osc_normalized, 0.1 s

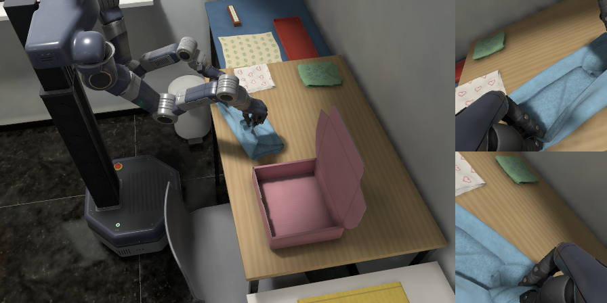R 556 -263 948, -7 -2 -100, 96 26 -7, 0, tips 15 38 125, 24 47 125, 6 50 126, -10 43 56, -22 42 51. L 468 -70 906, -5 -26 -96, -99 -10 8, 0, tips 16 -40 125, 25 -49 125, 6 -46 125, -10 -43 56, -22 -42 51. Base. Camera 318 -1222 1996, 10 62 -78, 99 -17 -1

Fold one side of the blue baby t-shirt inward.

[0.033, 0.007, -0.022, -0.010, 0.083, 0.002, 1.00, 0.000, 0.000, 0.000, 0.000, 0.000, 0.000, 0.000, 0.000, 0.000, 0.000, 0.000, 0.000, 0.000, 0.000, 0.000, 0.009, 0.003, -0.007, 0.001, 0.088, 0.018, 0.99, 0.000, 0.000, 0.000, 0.000, 0.000, 0.000, 0.000, 0.000, 0.000, 0.000, 0.000, 0.000, 0.000, 0.000, 0.000, 0.000, 0.000, 0.000]
